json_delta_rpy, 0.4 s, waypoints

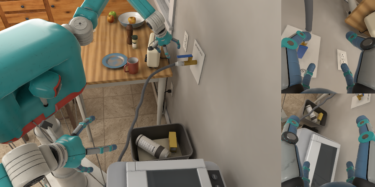R 430 -59 1194, -10 75 -65, 92 32 23, 126, tips 0 -73 123, 72 0 123, 0 72 123, -72 0 123. L 255 656 1072, 15 44 -88, -84 -42 -35, 89, tips 0 52 123, 50 0 123, 0 -51 123, -51 0 123. Camera 765 -259 1740, -44 57 -69, 80 60 -1

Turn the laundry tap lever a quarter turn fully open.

{"right": {"position": {"x": 0.0, "y": -0.2, "z": 0.0}, "rotation": {"roll": 0.0, "pitch": -0.1, "yaw": 0.0}}, "left": {"position": {"x": -41.1, "y": -33.0, "z": 22.3}, "rotation": {"roll": -0.2, "pitch": 0.4, "yaw": -0.1}, "grip": 0.73, "thumb": {"thumb_x": 0.0, "thumb_y": 1.5, "thumb_z": -0.1}, "index": {"index_x": 2.1, "index_y": 0.0, "index_z": -0.2}, "middle": {"middle_x": 0.0, "middle_y": -2.6, "middle_z": -0.3}, "ring": {"ring_x": -2.3, "ring_y": 0.0, "ring_z": -0.2}}}
